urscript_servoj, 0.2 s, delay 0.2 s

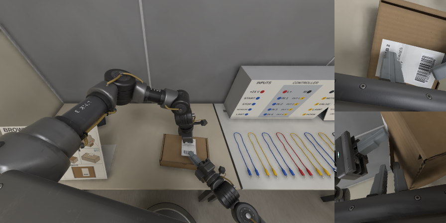R joints -6 26 -42 111 -3 -6 111, 414 -34 880, 67 73 -13, -17 -2 -98, 13. L joints 81 5 -107 86 -56 -7 85, 499 -22 872, 3 -26 -97, -99 -12 0, 0. Torso joints 809. Base. Camera 126 18 1504, 65 16 -74, 23 -97 0
servoj([-0.1022, 0.4460, -0.7321, 1.9379, -0.0534, -0.1072, 1.9398]) # right
rq_move(224) # right
servoj([1.4106, 0.0955, -1.8752, 1.5018, -0.9743, -0.1239, 1.4888]) # left
rq_move(255) # left
set_torso([0.809])
set_base([0.000, 0.000, 0.0000])

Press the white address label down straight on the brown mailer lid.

servoj([-0.1415, 0.4984, -0.7134, 1.9877, -0.0492, -0.0947, 1.9545]) # right
rq_move(201) # right
servoj([1.4067, 0.0941, -1.8779, 1.4971, -0.9728, -0.1240, 1.4858]) # left
set_base([0.000, 0.000, -0.0004])
